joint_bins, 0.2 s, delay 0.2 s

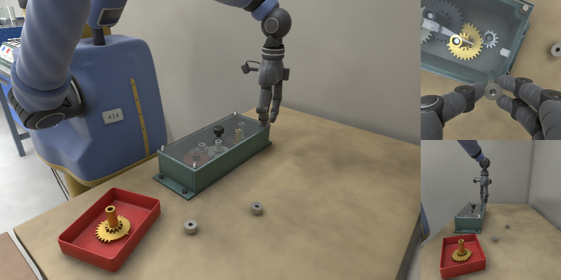R joints 137 2 -106 101 -66 43 85, 595 204 924, 1 0 -100, -28 96 -1, 17, tips 0 -20 176, 15 20 178, -15 19 177. Torso joints 354. Base. Camera 1000 -501 1283, -58 65 -48, 74 67 0

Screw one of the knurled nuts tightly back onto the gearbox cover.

122 129 135 127 118 125 200 4 128 128 128 128 128 128 128 128 128 128 128 128 128
